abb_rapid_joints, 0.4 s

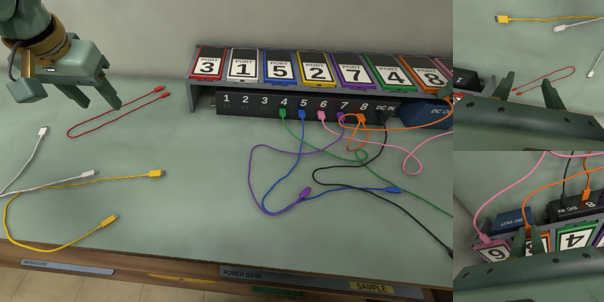R joints 109 58 -85 72 116 -100 46, 641 -447 944, 28 0 -96, 0 100 0, 11. L joints 115 63 -84 120 126 -113 94, 502 282 972, 26 0 -97, 0 100 0, 55. Torso joints 204. Base. Head 6 52. Camera 202 8 1230, 62 6 -78, 10 -100 0
T_ROB_R: MoveAbsJ [108.9,57.8,-84.7,72.2,116.4,-100.3,45.6], vmax, fine, tool0;
T_ROB_R: g_MoveTo 11.3;
T_ROB_L: MoveAbsJ [115.0,62.9,-84.2,119.6,126.0,-113.0,93.8], vmax, fine, tool0;
T_ROB_L: g_MoveTo 54.7;
Set_torso [203.7];
Set_base [0.0,0.0,0.0];
Set_head [5.6,51.6];

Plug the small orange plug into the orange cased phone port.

T_ROB_R: MoveAbsJ [108.7,59.3,-84.5,75.0,115.5,-99.2,46.5], vmax, fine, tool0;
T_ROB_R: g_MoveTo 0.0;
T_ROB_L: MoveAbsJ [115.0,63.0,-84.1,119.7,126.1,-113.0,93.8], vmax, fine, tool0;
Set_head [5.8,51.6];
